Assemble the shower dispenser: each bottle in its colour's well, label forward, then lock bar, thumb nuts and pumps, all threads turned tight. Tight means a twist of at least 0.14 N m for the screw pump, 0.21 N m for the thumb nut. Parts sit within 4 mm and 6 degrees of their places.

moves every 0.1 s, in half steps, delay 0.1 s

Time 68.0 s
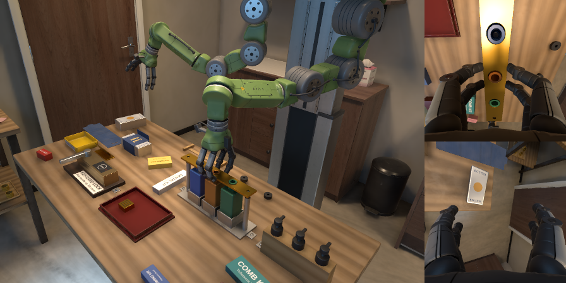C528 R416611615455588514429456555126t518426647i518574647m482574647r482426647e511589586 L507633447500600499571500570036t518526646i518473646m482474646r482526646e575573484

L501510501
L503508500
L503508500
L503508500
hold
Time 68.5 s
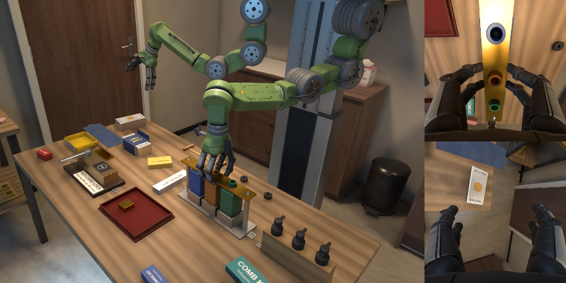C528 R416611615455588514429456555126t518426647i518574647m482574647r482426647e511589586 L507636447500600499571500570036t518526646i518473646m482474646r482526646e575575484

L503498500
L503498500
hold
hold
hold
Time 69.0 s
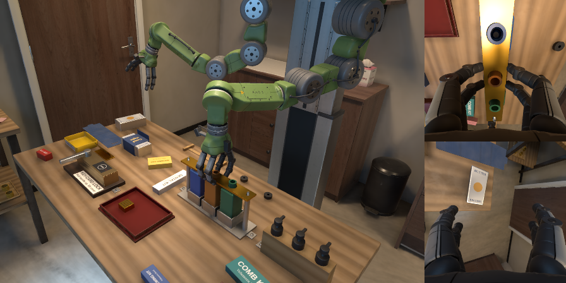C528 R416611615455588514429456555126t518426647i518574647m482574647r482426647e511589586 L506636447500600499571500570036t518526646i518474646m482474646r482526646e575575484

hold
Lt500486495i500519494m500521493r500481494
Lt500494498i500508498m500509498r500492498
Lt500501500i500499500m500499500r500501500
Lt500501500
Lt500501500i500499500m500499500r500501500
Lt500502500i500498500m500498500r500502500
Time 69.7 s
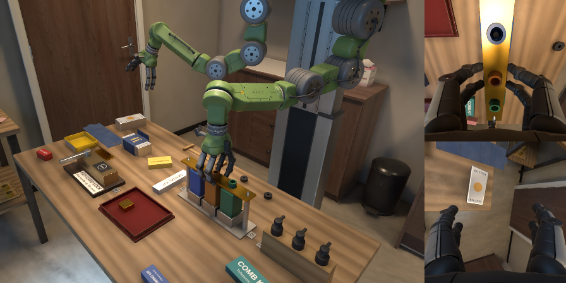C528 R416611615455588514429456555126t518426647i518574647m482574647r482426647e511589586 L507636447500600499571500570040t518528646i518472646m482472646r482528646e575575484

Lt500504500i500496500m500496500r500504500
Lt500505500i500495500m500495500r500505500
hold
hold
hold
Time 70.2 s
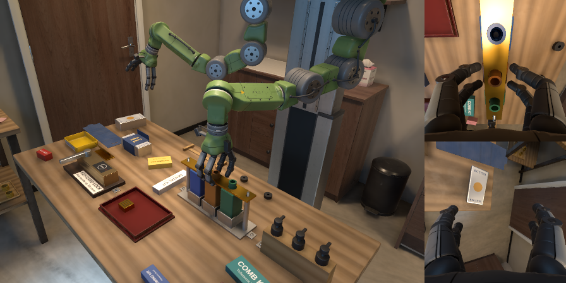C528 R416611615455588514429456555126t518426647i518574647m482574647r482426647e511589586 L507636447500600499571500570050t518533646i518467646m482467646r482532646e575575484

Lt500501501
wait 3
L503478500t500498500i500501501m500501501r500499501
L507458501500496500500t500494500i500504501m500504501r500496501
L523446508500476500500
L543450516500452500500t500499500i500501500m500501500r500499500
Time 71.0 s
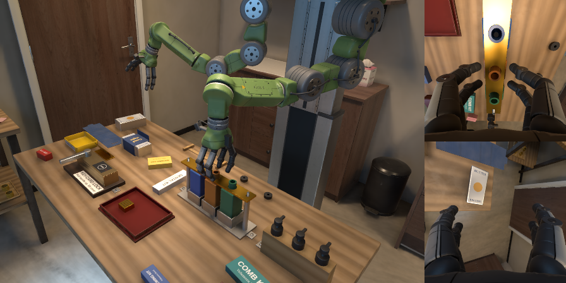C528 R416611615455588514429456555126t518426647i518574647m482574647r482426647e511589586 L507630447500600499569501572046t518531647i518468647m482468647r482531647e575573484

L560476522501432501500t500494498i500509498m500509498r500491498
L570508523503420500500t500499500i500502500m500502500r500498500
Re499498499 L572530526501416499500i500501500m500501500r500499500e558530529
Re499496499 L572540526501414499500e560544530
L572548526500414500500
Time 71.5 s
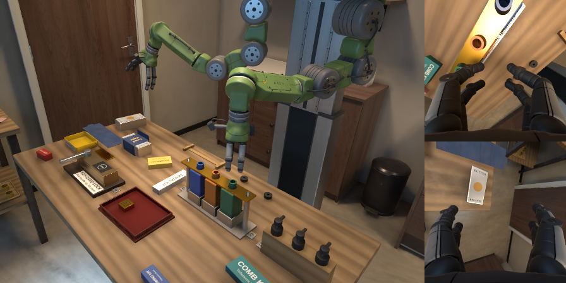C528 R416611615455588514429456555126t518426647i518574647m482574647r482426647e511589586 L526631454500600500500500600040t518528647i518472646m482472647r482527646e592576492

L570550526500414500500
L570552526501414499500
L572552526501416499500
L574552527500420500500
L572552526500430500500
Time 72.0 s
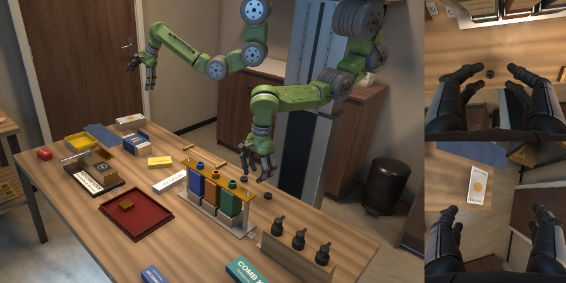C528 R416611615455588514429456555126t518426647i518574647m482574647r482426647e511589586 L542644460500600500434500575040t518528647i518472647m482472647r482528646e606578500

L560544522500454500500
L544532515500478500500
L524516507
hold
hold
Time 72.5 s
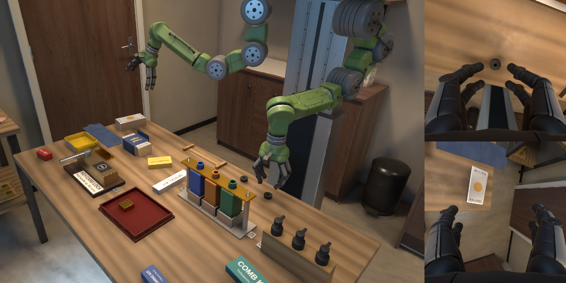C528 R416611615455588514429456555126t518426647i518574647m482574647r482426647e511589586 L554652464500600500415500552040t518528647i518472647m482472647r482528646e617579507

Re500498500 L500516500500500500500t500496500i500503500m500503500r500497500e499514499
Re500496500 L500534500t500494500i500505500m500505500r500495500e497528497
L503548500t500494500
L503552500500500500500t500494500i500505500m500505500r500495500
L503550500t500494500i500505500m500505500r500495500
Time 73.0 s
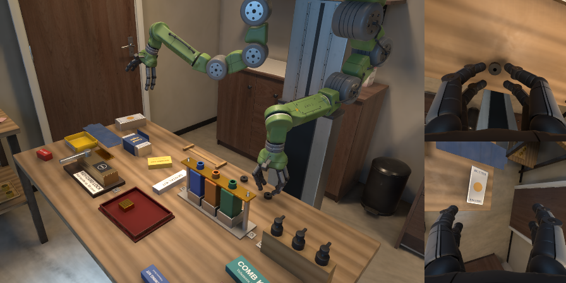C528 R416611615455588514429456555126t518426647i518574647m482574647r482426647e511588586 L553662464500600500415500552028t518521647i518477646m482477647r482523646e616584506

L503540500t500494500i500505500m500505500r500495500
L503522500t500494500i500505500m500505500r500495500
L503506500t500494500i500505500m500505500r500495500
Lt500494500i500505500m500505500r500495500
Lt500494500i500505500m500505500r500495500
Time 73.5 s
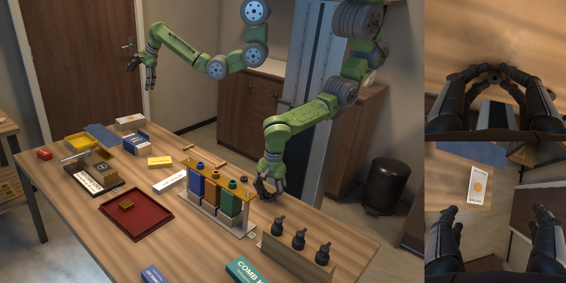C528 R416611615455588514429456555126t518426647i518574647m482574647r482426647e511588586 L553667464500600500415500552013t518513647i518484647m482484647r482516647e615586506

Lt500494500i500505500m500505500r500495500
Lt500494500i500505500m500505500r500495500
Lt500500499i500505500m500500499r500495500
Lt500498499i500502499m500502499r500499499
Lt500494497i500507497m500509497r500493497
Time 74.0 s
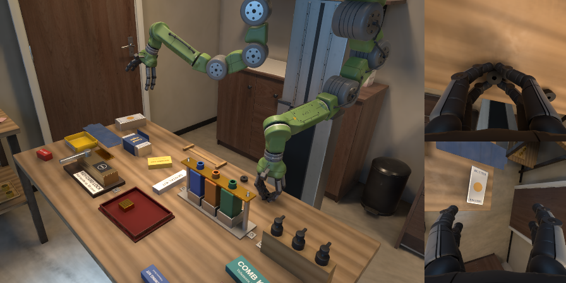C528 R416611615455588514429456555126t518426647i518574647m482574647r482426647e511588586 L553667464500600500415500552003t519507647i518489647m482487647r482511647e616586506

L503500500t500489495i500512494m500515494r500488494
Lt500488494i500516492m500518492r500484492
Li500514493
R503498497500498500500t500503500i500497500m500497500r500503500 L503496500m500512494
R504498479504490499500t500508500i500492500m500492500r500508500 L503478500m500511495r500489495
